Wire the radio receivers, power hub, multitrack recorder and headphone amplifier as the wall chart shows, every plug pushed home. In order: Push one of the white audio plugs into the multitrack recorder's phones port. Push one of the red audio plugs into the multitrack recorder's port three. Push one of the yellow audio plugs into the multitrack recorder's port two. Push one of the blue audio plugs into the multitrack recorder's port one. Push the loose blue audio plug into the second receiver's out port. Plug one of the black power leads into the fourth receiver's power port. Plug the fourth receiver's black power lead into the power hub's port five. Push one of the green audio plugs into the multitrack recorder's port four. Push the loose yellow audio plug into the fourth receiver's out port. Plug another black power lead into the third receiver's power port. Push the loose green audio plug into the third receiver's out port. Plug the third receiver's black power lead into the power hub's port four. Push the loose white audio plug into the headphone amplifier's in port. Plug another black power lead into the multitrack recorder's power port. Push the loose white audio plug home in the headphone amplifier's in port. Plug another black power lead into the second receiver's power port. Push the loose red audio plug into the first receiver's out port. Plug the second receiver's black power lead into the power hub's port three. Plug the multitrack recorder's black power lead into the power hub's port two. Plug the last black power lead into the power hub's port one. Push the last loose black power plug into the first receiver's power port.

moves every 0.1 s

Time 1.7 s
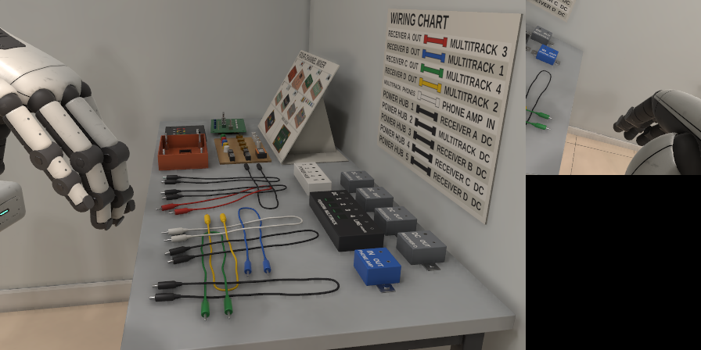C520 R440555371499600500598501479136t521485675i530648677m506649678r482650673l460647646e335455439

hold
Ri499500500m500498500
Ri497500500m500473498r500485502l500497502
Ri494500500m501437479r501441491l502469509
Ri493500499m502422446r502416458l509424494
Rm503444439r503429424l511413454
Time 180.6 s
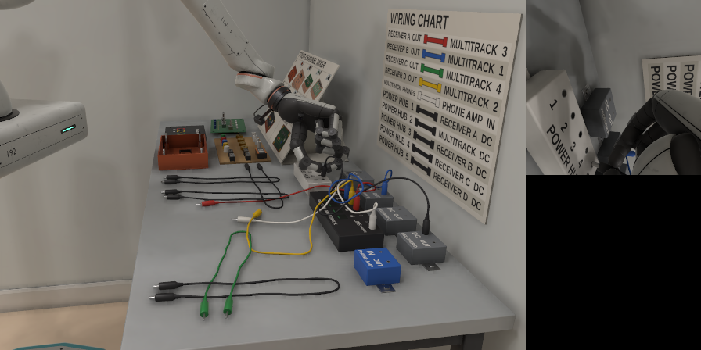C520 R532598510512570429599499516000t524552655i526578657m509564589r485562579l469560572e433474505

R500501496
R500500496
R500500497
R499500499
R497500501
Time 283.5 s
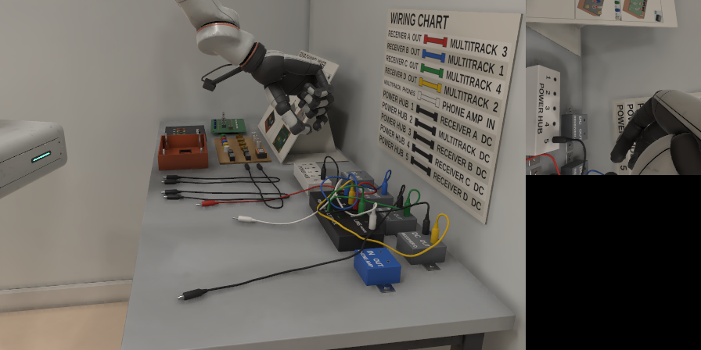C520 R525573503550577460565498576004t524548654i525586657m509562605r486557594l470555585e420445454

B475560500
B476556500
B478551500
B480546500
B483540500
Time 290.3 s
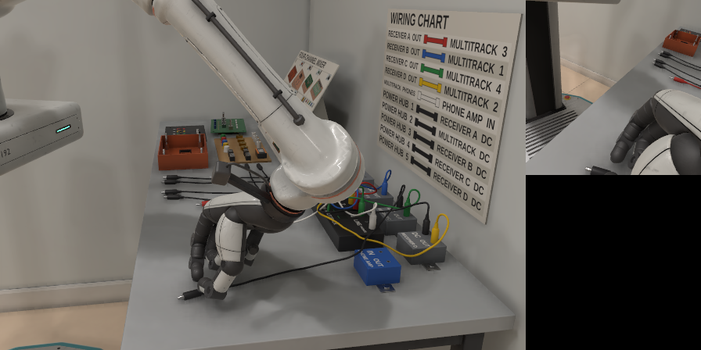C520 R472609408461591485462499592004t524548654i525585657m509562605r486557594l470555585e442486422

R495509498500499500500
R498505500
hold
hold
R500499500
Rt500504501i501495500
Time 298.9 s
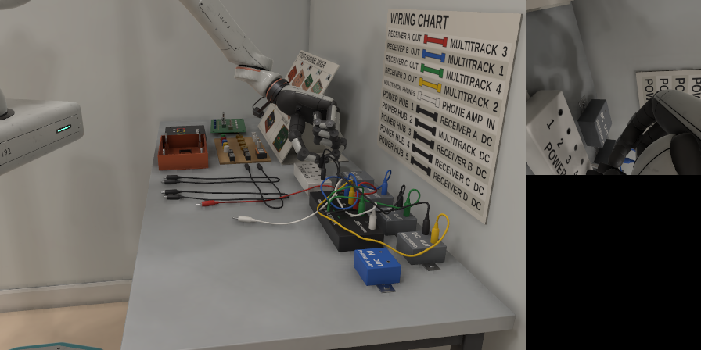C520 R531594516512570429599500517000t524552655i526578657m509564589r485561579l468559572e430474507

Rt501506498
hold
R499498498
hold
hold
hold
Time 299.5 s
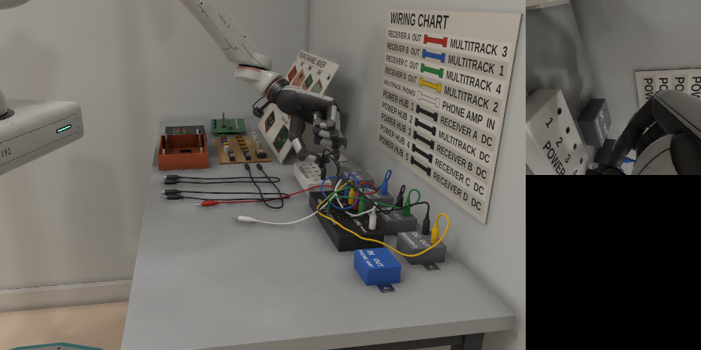C520 R531594515512570430599500517000t525552655i526578657m509564589r485561579l468559572e430474507

R498502502t501507497i501494497
R498504504
R498504503
R499503501
R499503499
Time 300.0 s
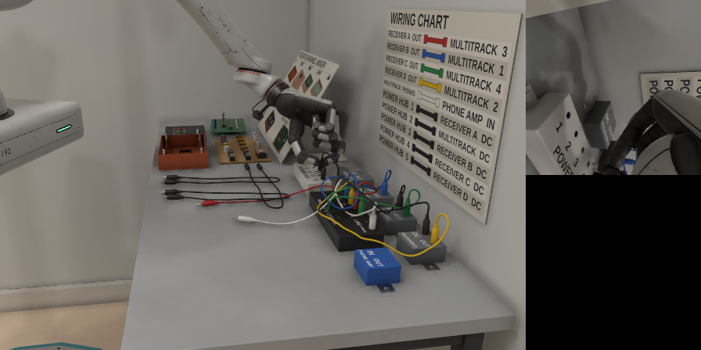C520 R531597517512570429599500517000t525552655i526578657m509564589r485561579l468559572e430476508

R499504499
R500503498
R500501497
R501500496
hold
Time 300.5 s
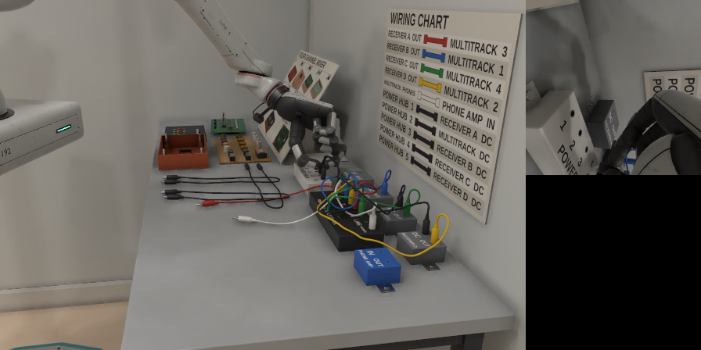C520 R531598516512570430599500517000t524552655i526578657m509564589r485561579l468559572e431477508

R499500499
R497499501
R496499503
R497499504
R497499504t501508496i502493496
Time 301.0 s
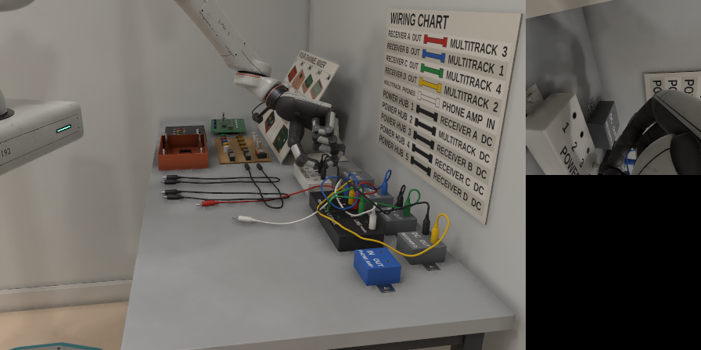C520 R531598517512570430599499517000t524553655i526578657m509564589r485561579l468559572e431477508

R497499504t501510495i502491495
R498499504t501511494i502490494
R498500503t502512493i502488493
R497501501t502514493i502487492
R497501500t503515492i503485491
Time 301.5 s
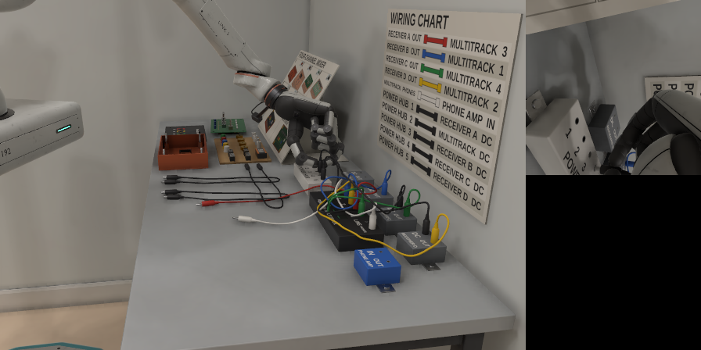C520 R530598519512570429599499517000t524553655i526579657m509564589r485561579l468559572e430478509

hold
R498501499
hold
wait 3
R497502499t505522488i505478486m500500501r500500501l501500501
R497504500t505529483i506472481
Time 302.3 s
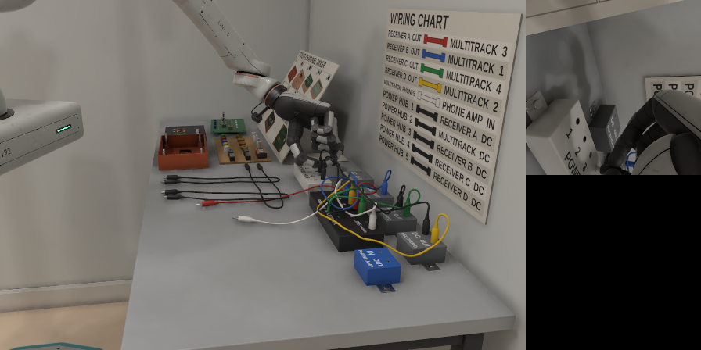C520 R530598519513570430599499517000t523553655i526579657m509564589r486561580l469559573e430478509

R496506500t506529482i507472480l501500500
R496507499t506530482i507471479r500500499
R495509498i507470478
R495509497
R495510498
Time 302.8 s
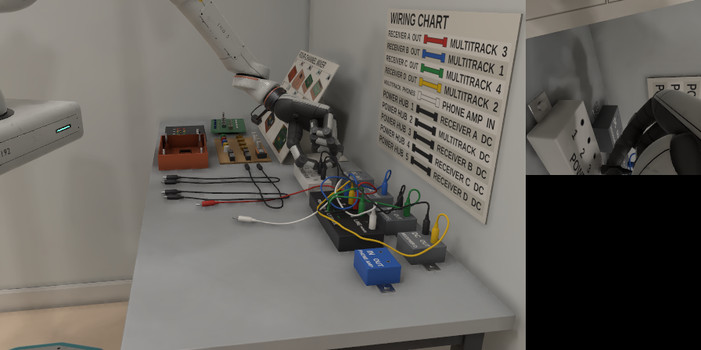C520 R530600519513570430599499517000t523554655i526580658m509564589r486561580l469559572e430479509

R495511498
hold
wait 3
R497503499
R498499499
R499497499
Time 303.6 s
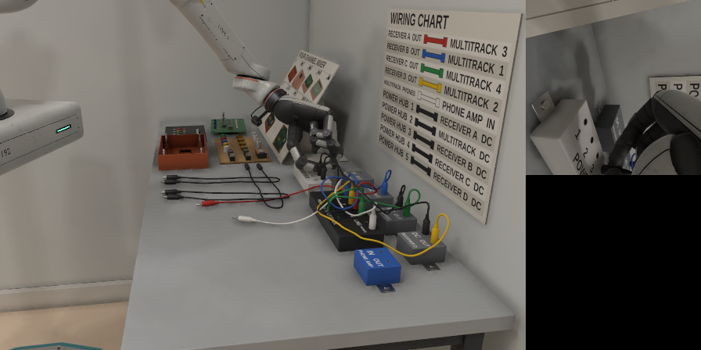C520 R530601519513570430599499517000t523554655i526580658m509564589r486561580l469559572e431479509

R499495500
R499495500
hold
hold
R498502500
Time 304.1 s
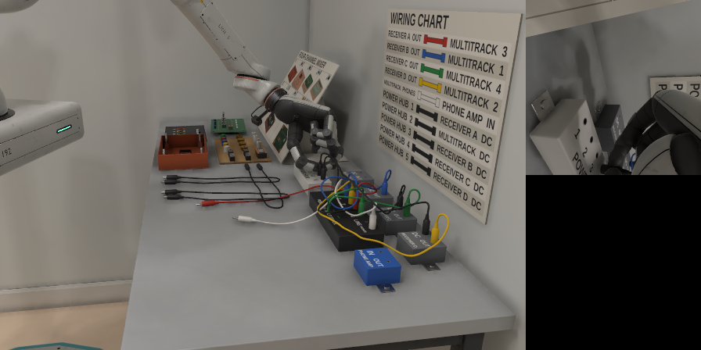C520 R530600519512570429599500517000t523554655i526580658m509564589r486561580l469559572e431479509

R497507500
R496507499
Rt505522487i505476484
R498505499t502508496i502491495
R499503499t500499500i500501500
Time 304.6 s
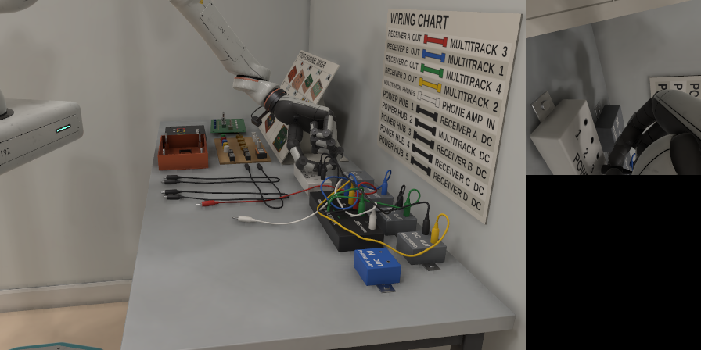C520 R530601519513570430599499517000t522554654i526580659m509564589r486561580l469559572e431480510

R499502499t500498500
R499500499t501498500i499502500
R498494500t500497500i499503500
R497487502t500495500i499506499m500499502r500499502l500499502
R495476505501500501500t501496500i499504499m500499508r500498506
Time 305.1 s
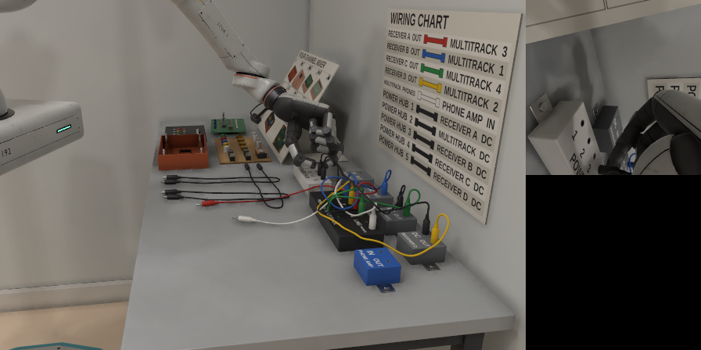C520 R529598520512570430599500517003t522550654i525585658m509563591r486560581l469559573e430478510

R492465505501499504500t502497500i500502499m500499508r500498505l501497507
R490454497502497511500t502499500m500500509r500498509l501499505
R488451486504495518500i500499499m500499507l502497505
R487458473507494522500m500500507r500499507l501498504
R486470466510493524500m500500503r500500503l501498504
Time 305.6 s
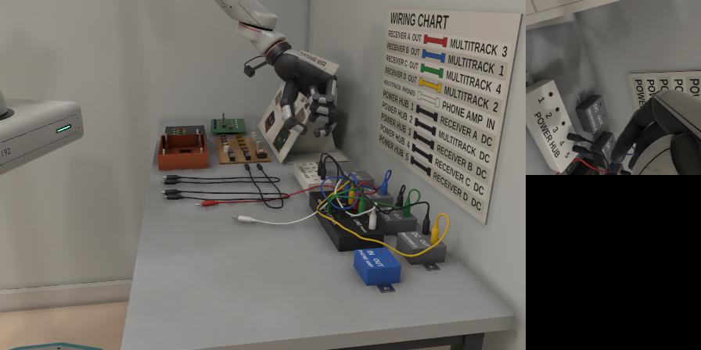C520 R523577514498576435593525527004t524548654i525586657m509562604r486557592l470555581e424457499

R487481464512493523500m499500503r500500503
R488487465512492520500l500501502
R488493468513492518500
R488496469514492517500l500501501
R489499470515492516500
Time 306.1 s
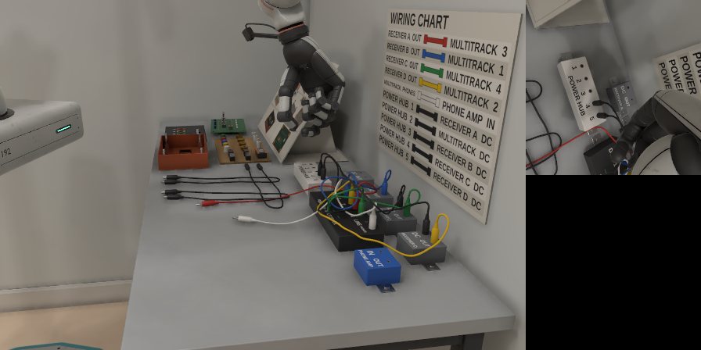C520 R515573498480585452574546549004t524548655i525586657m509561605r486557594l470555584e423447481

R490501471515492515500
R489504471516492514500
R489508471518491513500
R489512469520490512500i501499500
R488517468522490511500
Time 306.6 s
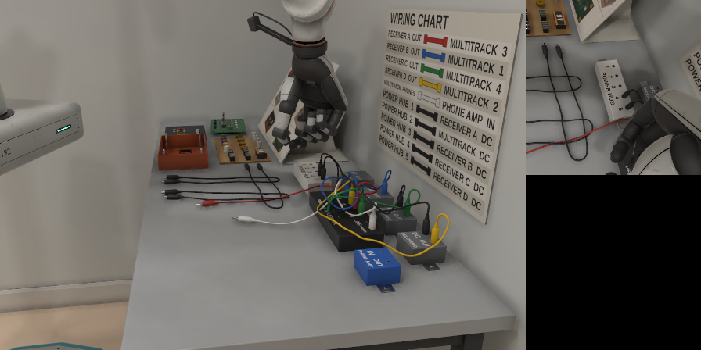C520 R509576485467590472553543573004t524548655i525586657m509561605r486557594l470555584e429449466

R488525468524489509500
R487532467525489507500
R486538469524490505500i499500500
R484541473523490503500
R483538482518493502500
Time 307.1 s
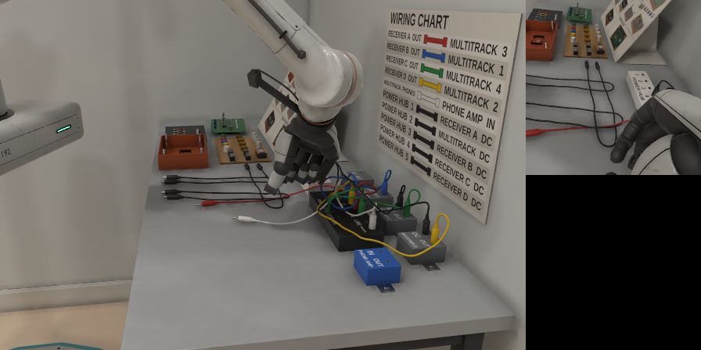C520 R502594471460592504531510594004t524548655i525585657m508561605r486557594l470555584e442468447

R484532491511496500500
R488521498505498500500
R492511500
R496504500
hold
